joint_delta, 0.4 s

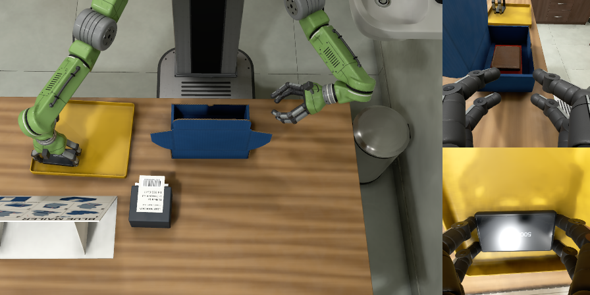R joints 29 43 15 30 34 -106 -79, 590 -477 839, 0 0 -100, 11 99 0, 93, tips 18 -55 148, 18 55 147, -18 55 147, -18 -55 147. L joints 30 -5 82 9 119 -151 42, 479 205 972, 0 -88 -47, -100 0 -1, 40, tips 18 28 146, 18 -28 147, -18 -28 147, -18 28 147. Torso joints 737. Base. Camera 1232 -40 2399, -40 4 -92, 2 100 4

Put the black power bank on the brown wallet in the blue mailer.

R495422648537581347587485t500525499i500461496m500460496r500542495 L501499502499501499500500t500500500i500500500m500500500r500500500 B500500500
